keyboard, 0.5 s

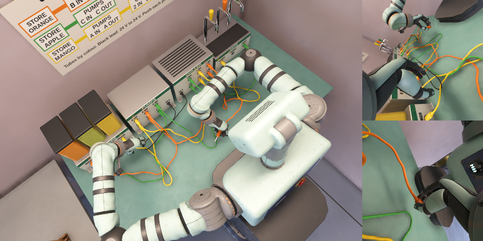R 66 1016 367, -4 99 -10, 91 -1 -42, 9, tips 13 29 104, 17 51 105, 3 50 105. L -286 957 285, -7 99 10, -77 1 -63, 39, tips 12 -13 104, 18 -65 105, 4 -65 105. Base. Camera 1104, -10 92 39, 99 10 0

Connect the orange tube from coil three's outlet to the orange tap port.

R> d26 r1 w74 e20 x9
